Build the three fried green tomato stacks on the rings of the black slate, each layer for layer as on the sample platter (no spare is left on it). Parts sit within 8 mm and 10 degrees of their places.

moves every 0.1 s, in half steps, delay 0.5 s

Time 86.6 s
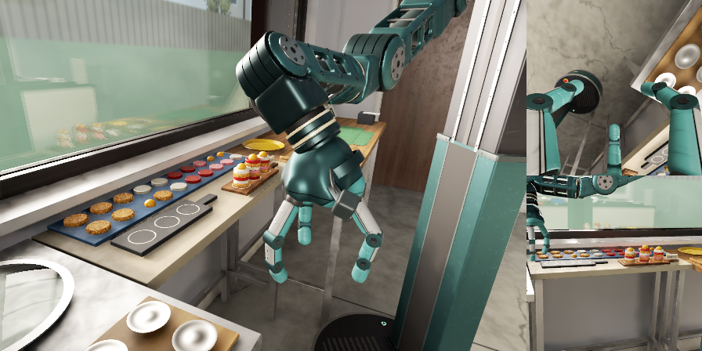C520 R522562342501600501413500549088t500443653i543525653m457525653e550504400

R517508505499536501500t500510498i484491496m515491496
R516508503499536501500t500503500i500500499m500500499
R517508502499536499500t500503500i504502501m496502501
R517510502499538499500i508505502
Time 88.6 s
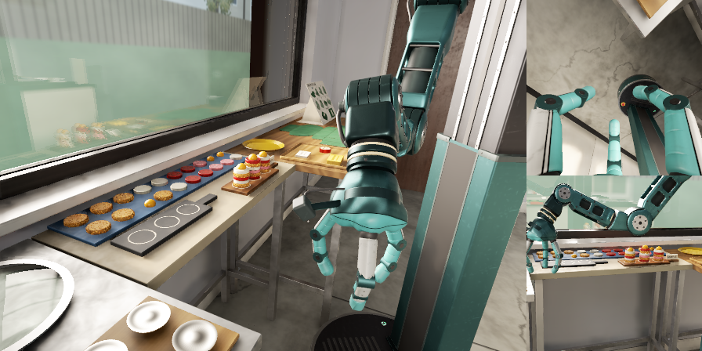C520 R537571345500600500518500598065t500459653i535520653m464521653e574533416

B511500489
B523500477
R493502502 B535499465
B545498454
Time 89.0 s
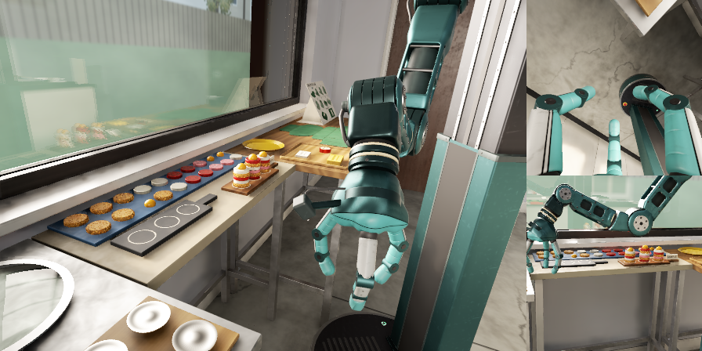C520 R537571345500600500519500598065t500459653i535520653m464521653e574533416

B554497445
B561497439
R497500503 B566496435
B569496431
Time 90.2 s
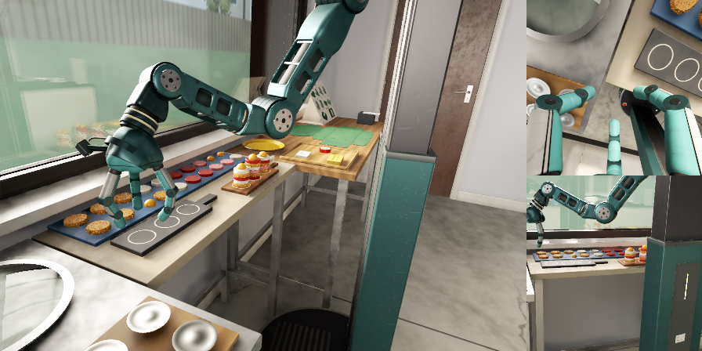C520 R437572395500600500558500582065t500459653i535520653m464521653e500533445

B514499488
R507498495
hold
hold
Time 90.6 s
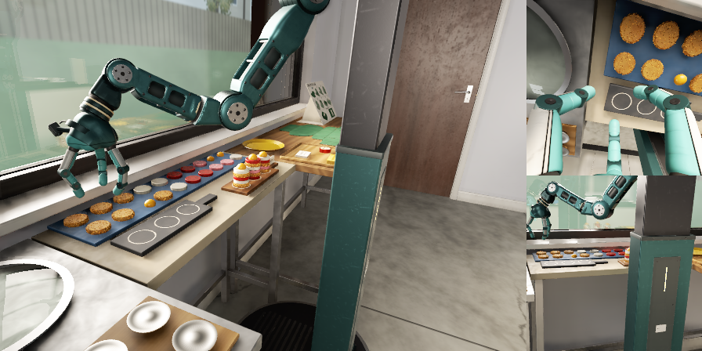C520 R410572421500600499569500572065t500459653i535520653m464521653e479533461

hold
hold
hold
R500500500
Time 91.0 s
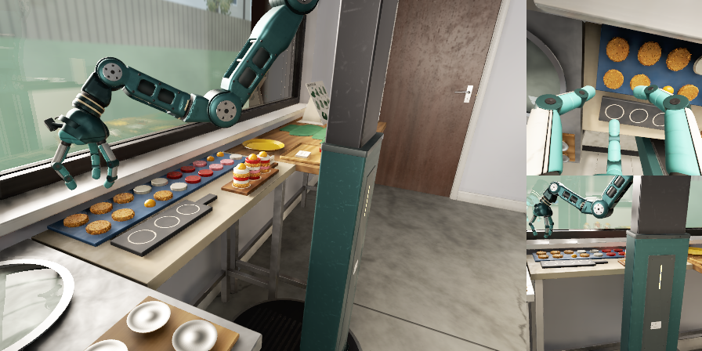C520 R406571424500600500570500571065t500459653i535520653m464521653e476533463

hold
hold
hold
R499524501500492500500 B500500500
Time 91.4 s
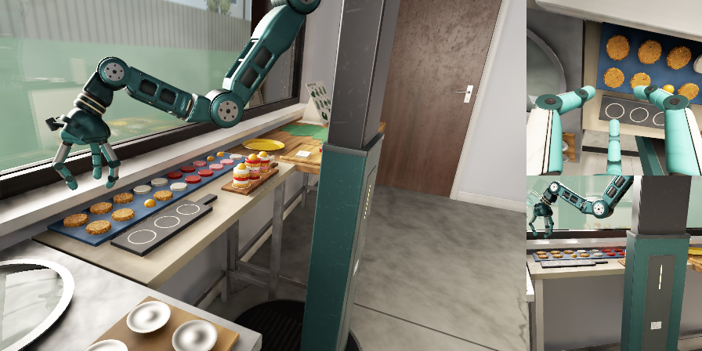C520 R406571425500600500570500571065t500459653i535520653m464521653e476533463

R497550500500484500500
R499576499500480500500
R498586496500480500500
R501582499500484500500
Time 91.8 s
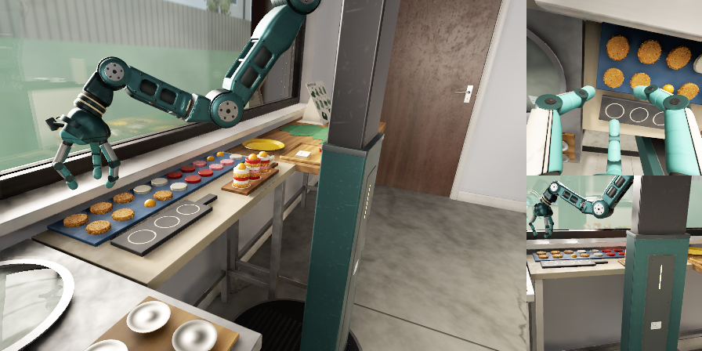C520 R406571425500600500570500571065t500459653i535520653m464521653e476533463

R500564500500490500500
R499536501
R499512501499498501500
R500500500
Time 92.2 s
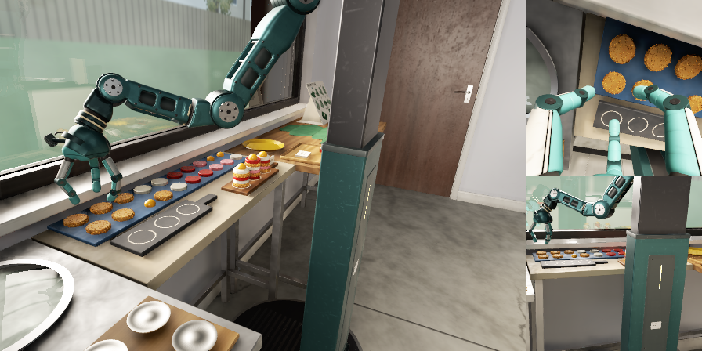C520 R406585424500600500561500579065t500459653i535520653m464521653e477534464

hold
hold
hold
R499516501
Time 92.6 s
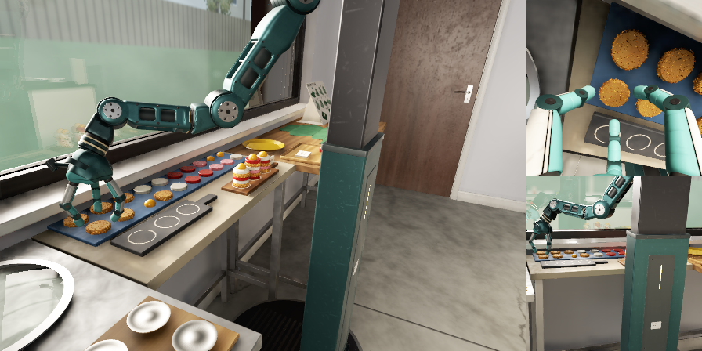C520 R406594424500600500557500582065t500459653i535520653m464521653e477534465

R499532501
R499536501
R500528500
R500516500
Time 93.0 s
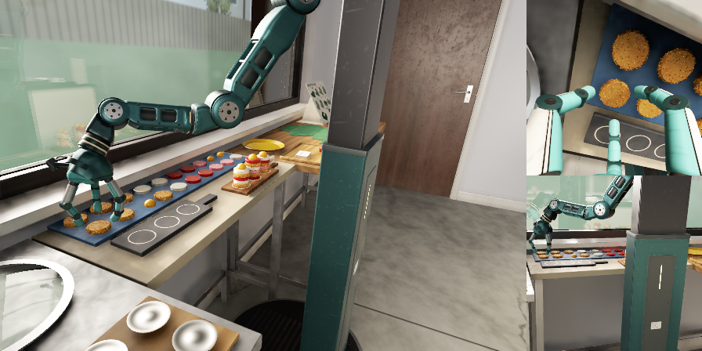C520 R406594424500600500557500582065t500459653i535520653m464521653e477534465

hold
R500502500
hold
Rt500503500i497499500m503499500
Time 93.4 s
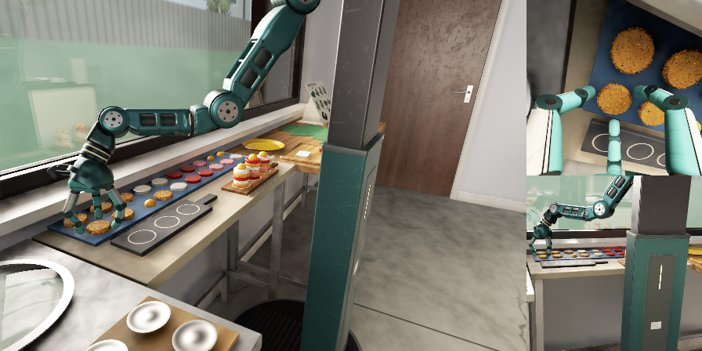C520 R406600424500600500557500582065t500459653i535520653m464521653e476534465

Rt500509500i493496500m507496500
R499500499t500502500i498499500m502499500
Rt500505498i493496498m507496498
Rt500506498i490494497m509495497
Rm509495498
hold
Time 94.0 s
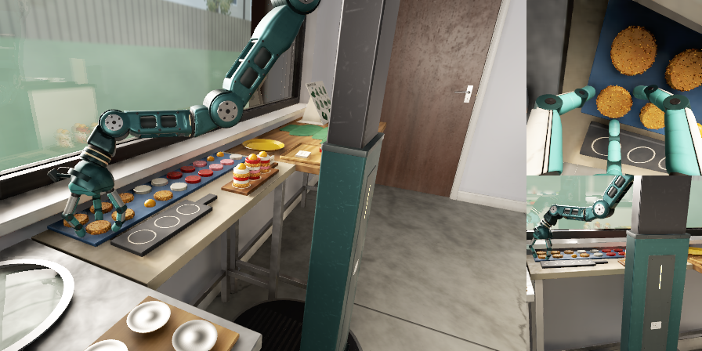C520 R406600424500600500557500582064t500460653i535520653m464521653e476534465

R501496501
R501490501
R506480500
R517468496
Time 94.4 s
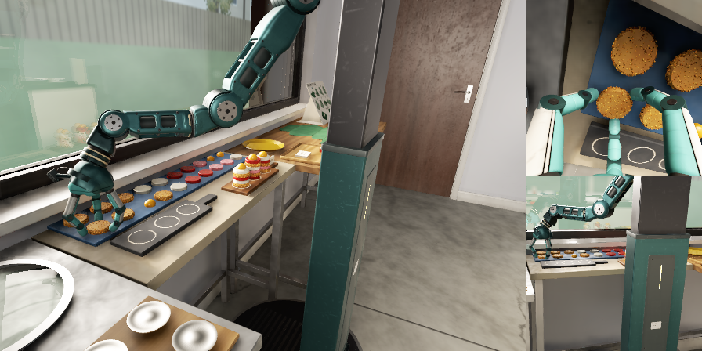C520 R406601424500600500557500582052t500466651i529517652m470517651e476534464

R534462492
R560470487
R584484481
R597496479
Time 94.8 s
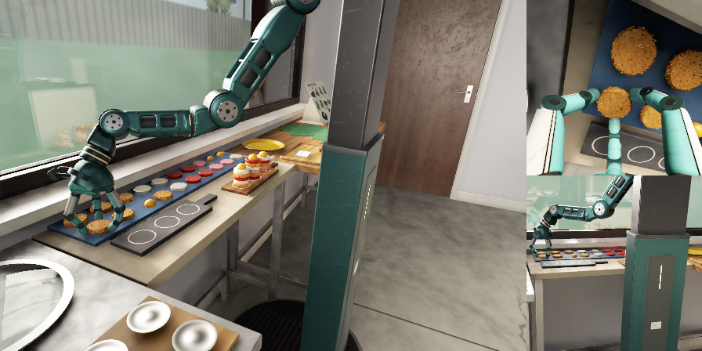C520 R406599424500600500557500582051t500466652i529517652m471517652e477534465

R594500479
R577508483t500505499i495497499
R556518488
R529528494
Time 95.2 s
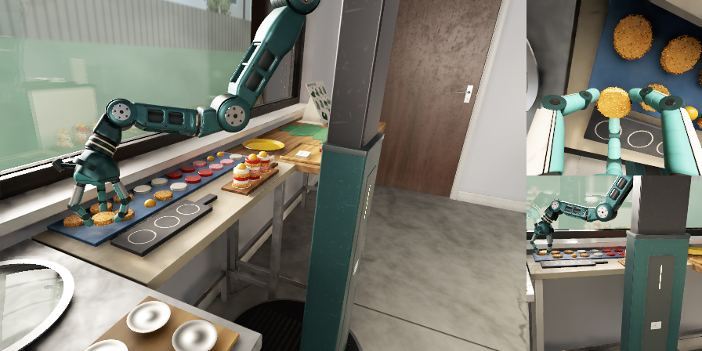C520 R415593422500600500557500582050t500466652i528516652m471517652e486539466

R510532498
R500528500
R500520500
hold
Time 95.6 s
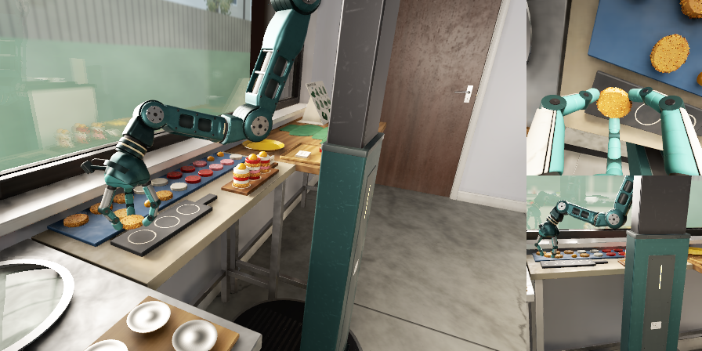C520 R432593418499600500557500582050t500466652i528516652m471517652e498544469

hold
R500500500
hold
Rt500504499i496497499m503497499
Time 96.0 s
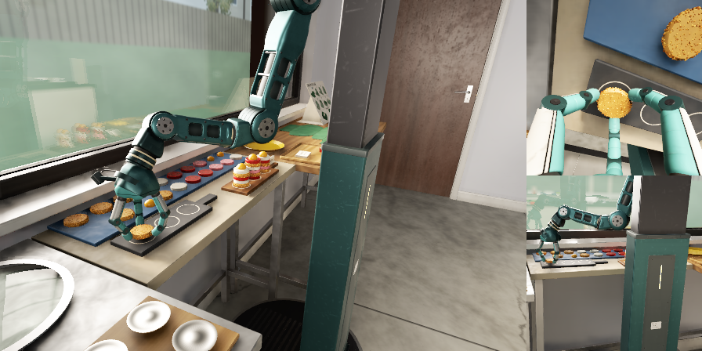C520 R434599417500600500557500582049t500466652i528516652m472516652e499544469

Rt500501500i499499500m501499500
R500500500500502500500t500499500i501500500m499500500
R500500500500504500500t500498500i501501500m499501500
Rt500498500i502501500m498501500
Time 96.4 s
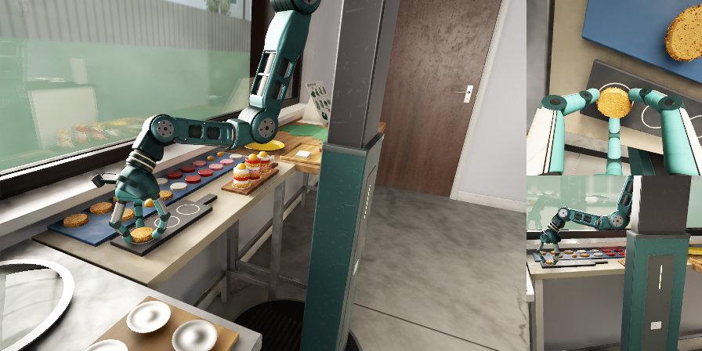C520 R434600417500600500557500582049t500467652i528516652m472516652e499544469

R500498500t500497500i502501500m498501500
R500492500t500495500i505503500m495503500
R500478506500502500500i505503500
R502464515m496502500
R504462544500506500500t500498500
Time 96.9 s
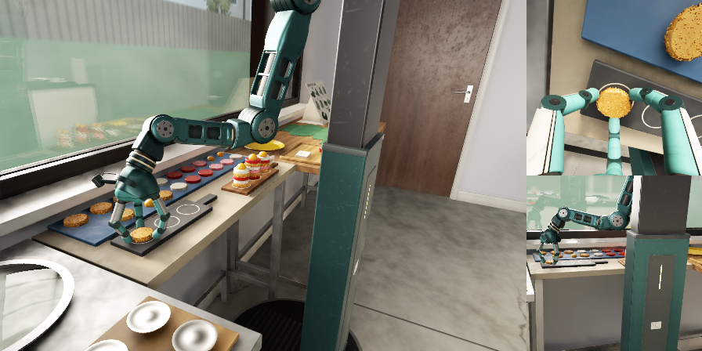C520 R434600417500600500558500581052t500465652i529517652m470517652e499544469

R507468573500508500500
R510482594501510499500
R512494604501510499500
R512500607500510500500
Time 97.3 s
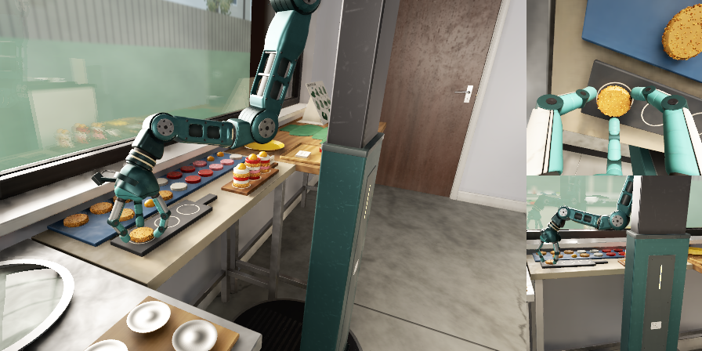C520 R434597418500600500559500581062t500460652i534520652m466520652e500545470

R512500607500512500500
R510500606501512499500
R510502606503510500500
R510502606503510500500
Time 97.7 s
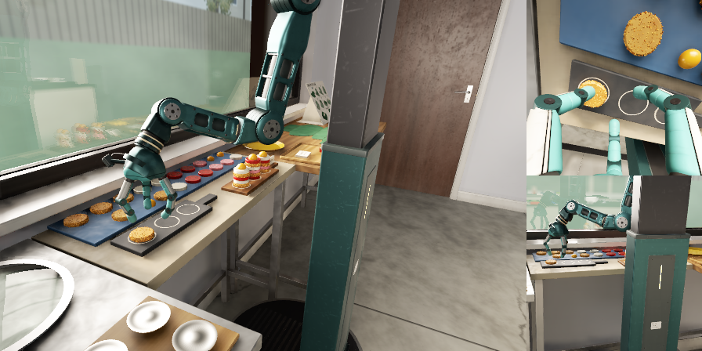C520 R436592433500600500563500577065t500459652i535520652m465520652e507547477

R512500607500510500500
R510500608500510500500
R509500607503510500500
R510500606503512500500
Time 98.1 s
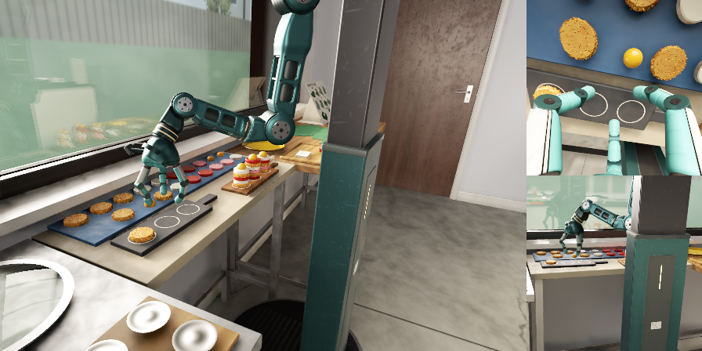C520 R439592455500600499569500572065t500459652i535520652m465520652e515548482

R512500607501512499500
R512502607501510499500
R510506603501510499500
R508512587503508500500
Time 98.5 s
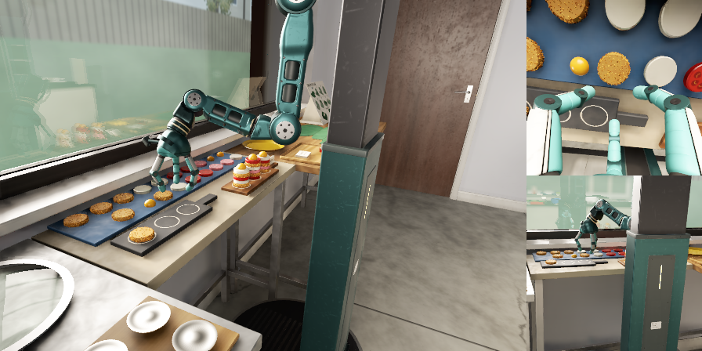C520 R441592477500600499574501567065t500459652i535520652m465520652e519548483

R507514568503506500500
R502510537
hold
R500500500
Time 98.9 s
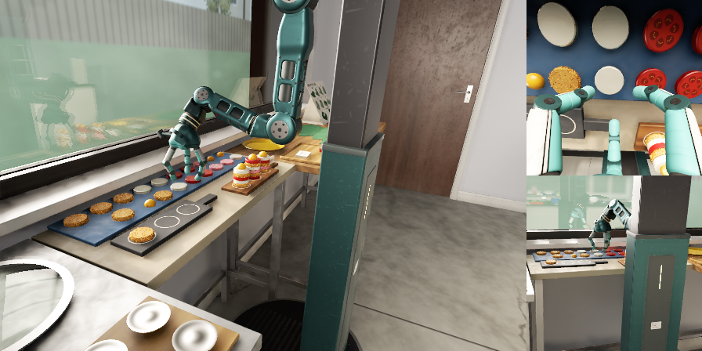C520 R444592499500600499579501561065t500459652i535520652m465520652e517548485

hold
R501502499
R499514499
R497528500
